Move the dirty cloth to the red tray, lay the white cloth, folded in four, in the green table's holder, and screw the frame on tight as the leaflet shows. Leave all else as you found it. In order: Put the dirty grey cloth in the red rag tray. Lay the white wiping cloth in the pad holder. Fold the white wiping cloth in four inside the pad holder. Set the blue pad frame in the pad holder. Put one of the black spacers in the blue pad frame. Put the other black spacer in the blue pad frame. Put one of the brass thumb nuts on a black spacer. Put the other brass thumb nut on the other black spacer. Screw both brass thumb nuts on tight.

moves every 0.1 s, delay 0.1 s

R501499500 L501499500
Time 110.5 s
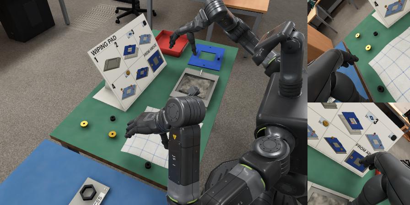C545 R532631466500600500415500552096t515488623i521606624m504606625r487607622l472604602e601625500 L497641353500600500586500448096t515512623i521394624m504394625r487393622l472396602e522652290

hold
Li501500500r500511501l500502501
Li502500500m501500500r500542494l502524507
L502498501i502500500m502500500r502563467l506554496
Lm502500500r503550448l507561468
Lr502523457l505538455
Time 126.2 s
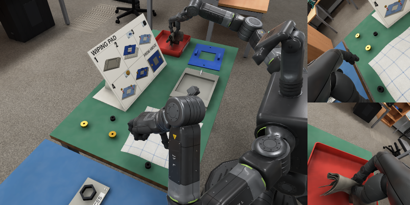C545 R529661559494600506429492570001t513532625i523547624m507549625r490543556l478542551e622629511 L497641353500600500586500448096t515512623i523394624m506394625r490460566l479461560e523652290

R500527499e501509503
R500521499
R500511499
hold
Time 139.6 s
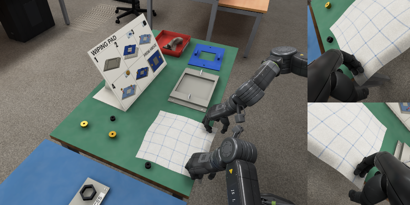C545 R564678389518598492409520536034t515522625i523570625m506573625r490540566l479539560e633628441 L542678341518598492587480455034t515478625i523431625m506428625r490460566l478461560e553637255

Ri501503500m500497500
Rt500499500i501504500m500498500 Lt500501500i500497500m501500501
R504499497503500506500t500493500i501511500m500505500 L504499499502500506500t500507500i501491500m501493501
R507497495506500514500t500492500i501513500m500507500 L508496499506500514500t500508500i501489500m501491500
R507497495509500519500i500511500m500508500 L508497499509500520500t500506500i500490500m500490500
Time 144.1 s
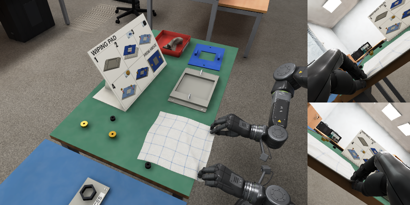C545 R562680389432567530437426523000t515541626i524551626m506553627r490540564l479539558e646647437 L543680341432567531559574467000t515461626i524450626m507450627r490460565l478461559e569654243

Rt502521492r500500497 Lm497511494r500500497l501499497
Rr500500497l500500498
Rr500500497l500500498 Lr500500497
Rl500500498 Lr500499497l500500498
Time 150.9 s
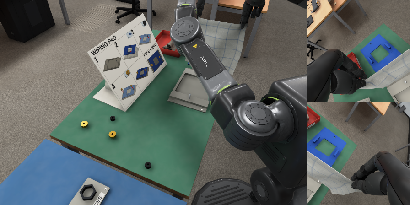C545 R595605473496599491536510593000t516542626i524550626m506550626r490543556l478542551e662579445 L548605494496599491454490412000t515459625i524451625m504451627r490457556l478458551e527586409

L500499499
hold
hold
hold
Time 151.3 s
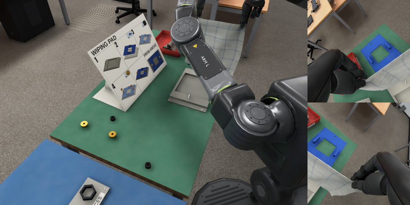C545 R594606474496599490536510593000t516542626i524550626m506550626r490543556l478542551e662580445 L548606495496599491454490412000t515459625i524451625m504451627r490457556l478458551e527586409

hold
hold
hold
hold
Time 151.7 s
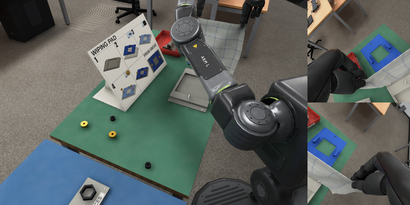C545 R594606474496599491536510593000t516542626i524550626m506550626r490543556l478542551e662579445 L548606495496599491455490412000t515459625i524451625m504451627r490457556l478458551e527586409

hold
hold
hold
hold
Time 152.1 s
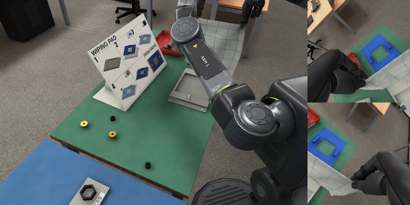C545 R594606474496599490536510593000t516542626i524550626m506550626r490543556l478542551e662579445 L548606495496599491455490412000t515459625i524451625m504451627r490457556l478458551e527586409

hold
hold
hold
hold
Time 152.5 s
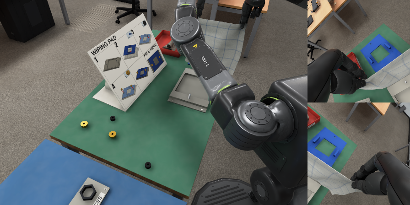C545 R594606474496599490536510593000t516542626i524550626m506550626r490543556l478542551e662579445 L548606495496599491455490412000t515459625i524451625m504451627r490457556l478458551e527586409

hold
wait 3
R500506498499499500500e503500500 L499506496499499500500
R499513498498498501500e505497500 L498514494498498501500
R499516497498498501500e506497500 L497518493498498501500
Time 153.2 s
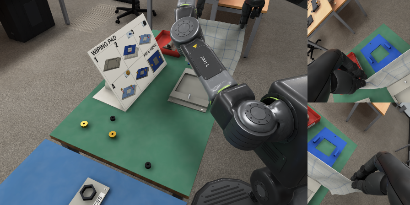C545 R594607473496599490535511593000t516542626i524550626m506550626r490543556l478542551e662579445 L548607494496599490455489411000t515459625i524451625m504451627r490457556l478458551e526587409

R499516494498498501500e505495498 L497516492498499501500
R497515489e503494498 L495514487499499500500
R494512485500499500500e499491497 L493513482500499500500
R492511482500499500500e496491497 L491511480500499500500
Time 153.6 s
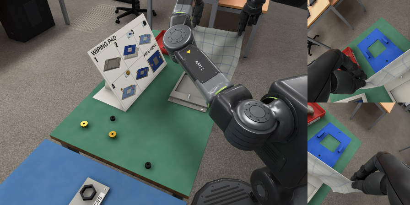C545 R593614471495599487533514593000t516542626i524550626m506550626r490543556l478542551e665577444 L547614491495599487457486411000t515459625i524451625m504451627r490457556l478458551e520592407

R492510480e497489496 L490510479500499500500
R492513480e494492497 L491513478
R491513479500499500500e492490496 L490512477
R491516476e491495498 L489515475
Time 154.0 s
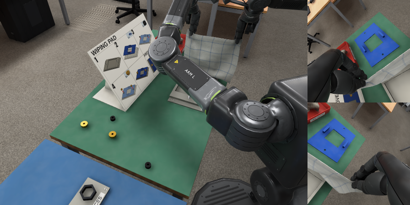C545 R590619464495599487532514594000t516542626i524550626m506550626r490543556l478542551e663573442 L543620482495599488459486410000t515459625i524451625m504451627r490457556l478458551e509599401

R490517473 L489517473
R489518472 L489517473
R489518473 L488518473
R489517473 L488518473
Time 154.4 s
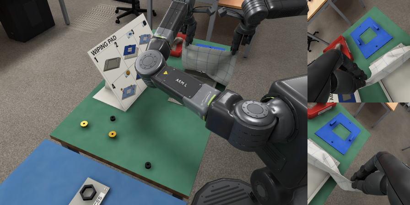C545 R585627453495599487531514594000t516542626i524550626m506550626r490543556l478542551e658573442 L538627471495599488459487410000t515459625i524451625m504451627r490457556l478458551e498606392

R490518473 L489518473
R490518473 L489517473
R490518473 L489517473
R490518473 L489518473
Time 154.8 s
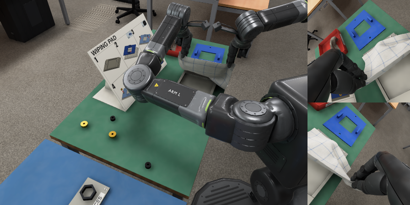C545 R580635441495599487531514594000t516542626i524550626m506550626r490543556l478542551e650576442 L532636460495599487459486410000t515459625i524451625m504451627r490457556l478458551e490612381

R490518473e478505497 L489518473
R490518473 L489518472
R489518473 L489517472
R490518473 L489517473
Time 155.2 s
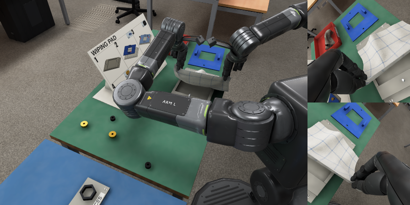C545 R574644430495599487531514594000t516542626i524550626m506550626r490543556l478542551e641578441 L527644448495599487459486410000t515459625i524451625m504451627r490457556l478458551e483617369

R492517476 L491517477
R500514494498501501500 L500513496498500501500e499501496
R510510514496501502500 L510509516496501501500
R517507528496501502500 L517506530495501502500
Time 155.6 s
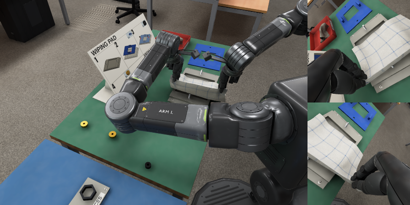C545 R571651421495599486531515594000t516542626i524550626m506550626r490543556l478542551e634583440 L524652440495599487459486410000t515459625i524451625m504451627r490457556l478458551e480618360

R518506531496501502500 L518506533496501502500
R516505530496501502500 L516505531496501502500
R515505527496502502500 L515505528496502502500
R515509525495502502500 L515509527496502503500
